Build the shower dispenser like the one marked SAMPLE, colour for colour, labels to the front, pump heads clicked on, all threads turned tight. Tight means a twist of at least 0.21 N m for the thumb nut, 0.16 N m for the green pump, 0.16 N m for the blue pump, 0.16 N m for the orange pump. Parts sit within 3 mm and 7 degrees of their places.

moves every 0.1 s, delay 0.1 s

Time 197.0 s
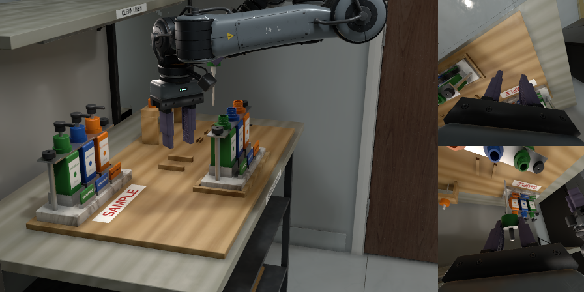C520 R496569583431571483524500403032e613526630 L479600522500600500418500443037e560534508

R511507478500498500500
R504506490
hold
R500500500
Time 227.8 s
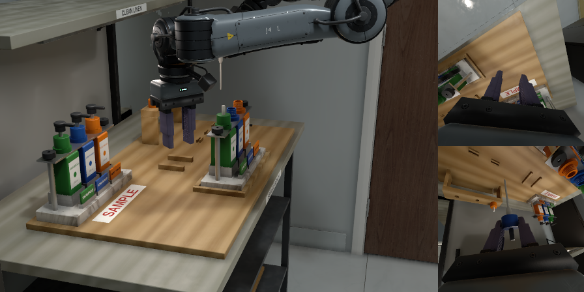C520 R500575643435571474538500407032e605530623 L480600522500600500418500443037e560534508

R510491436499494501500e515480452
R505492435500495500500e523477467
R503492435500495500500e528476481
R503492436500495500500e526476486
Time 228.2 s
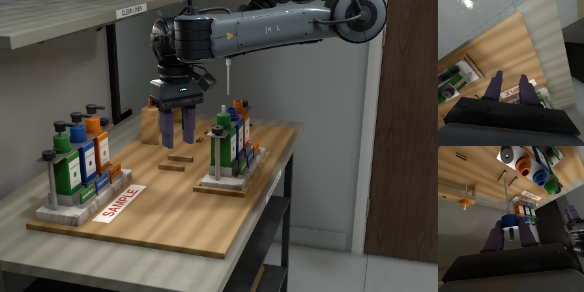C520 R504571614437571468545500411032e614521604 L479600521500600500418500443037e560533508

R502493439500496500500e522478490
R502500455500497500500e514485493
R502507474500498501500e507494499
R501506488e503499503
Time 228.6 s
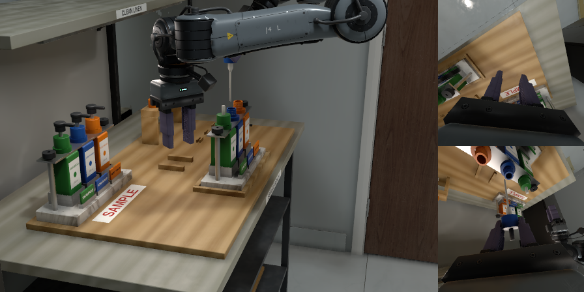C520 R505570592439571465550500413032e623512599 L479600521500600500418500443037e560533508

hold
R500500500
hold
R500502500
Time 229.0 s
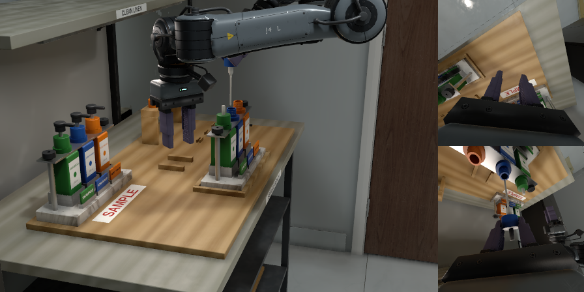C520 R505571590439570464551500414032e624512600 L479600522500600500418500443037e560534508

R500510501
R499519501
R499527500
R500532500
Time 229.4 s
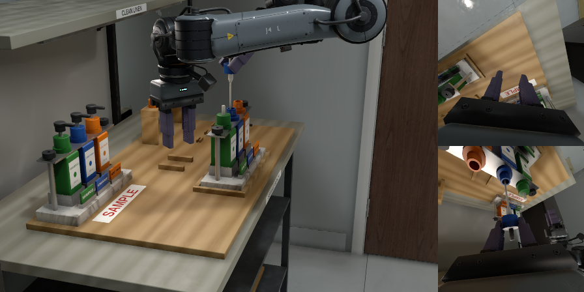C520 R505577590439570464551500414032e624513600 L479600522500600500418500443037e560534508

R501533500
R501532500e491508502
R500526500500500499500e491506501
R500518500e494505501
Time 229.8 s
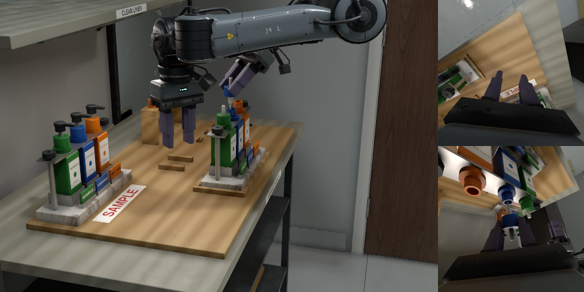C520 R505591590439570464551500414032e620517602 L479600522500600500418500443037e560534508

R500509501
hold
hold
hold
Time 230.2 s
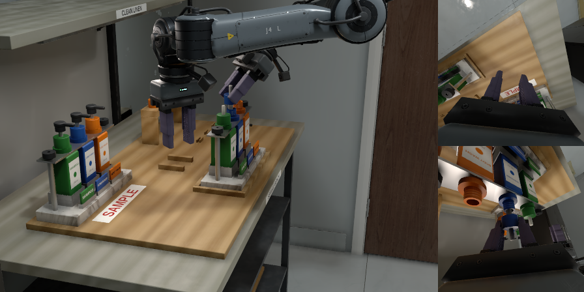C520 R505595590439571464551500414032e619518603 L479600522500600500418500443037e560534508

hold
hold
hold
R501501500
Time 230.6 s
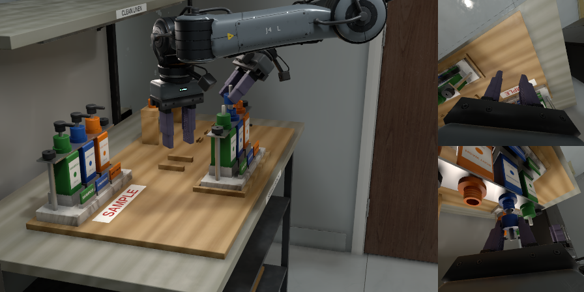C520 R505595590439571464551500414032e619518603 L479600522500600500418500443037e560534508

R502503500500500501500
R502504500
R501504500
R500504500
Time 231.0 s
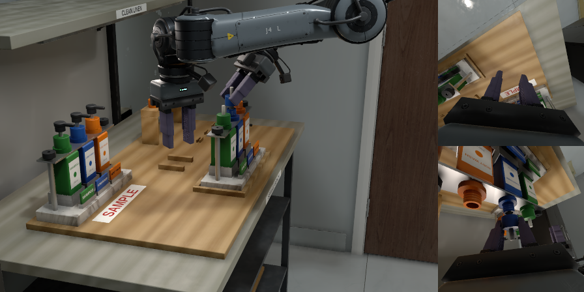C520 R506596590438570464551500414032e619518603 L479600522500600500418500443037e560534508

R500504500
R500504500
R500504500
R500503500500496500500
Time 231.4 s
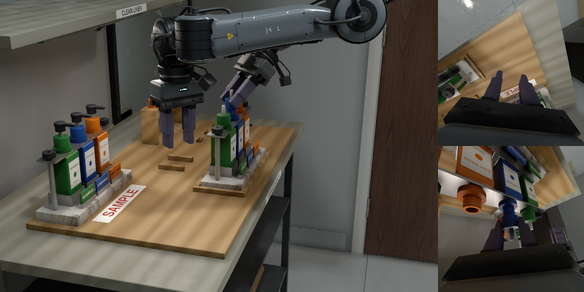C520 R506598590439570464551500414032e618519603 L479600522500600500418500443037e560534508

R500502499500490500500
R500501499500485500500
R501501499500484500500
R500500499500484500500
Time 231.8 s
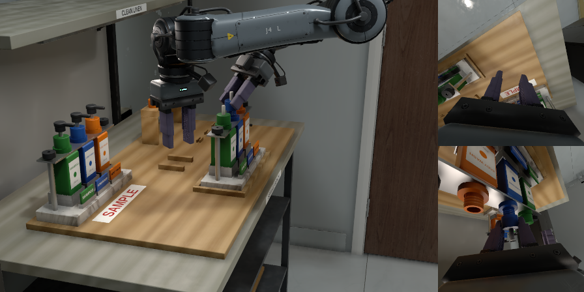C520 R506599590445570455564501423032e616522610 L479600522500600500418500443037e560534508

R500501498500484500500
R500501498500484500500
R501501499500484500500e479512522
R502502500500487500500
